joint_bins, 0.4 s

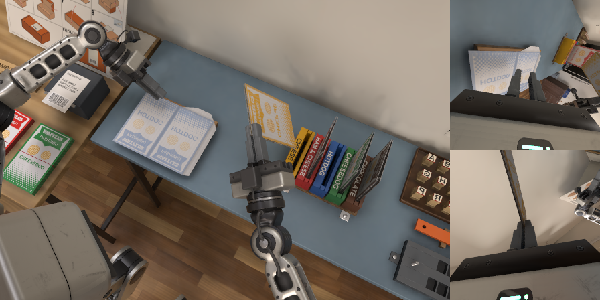R joints 96 54 -90 115 -22 -15 -104, 538 -60 275, 67 72 16, -49 60 -63, 4. L joints 84 54 -73 71 123 -77 28, 551 244 93, 15 -71 -69, 16 -67 72, 17. Torso joints 194. Base. Camera 254 -224 906, 32 26 -91, 63 -77 0

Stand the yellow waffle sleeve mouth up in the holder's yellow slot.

140 122 120 119 183 74 146 0 129 101 126 97 119 127 122 49 128 128 128 128
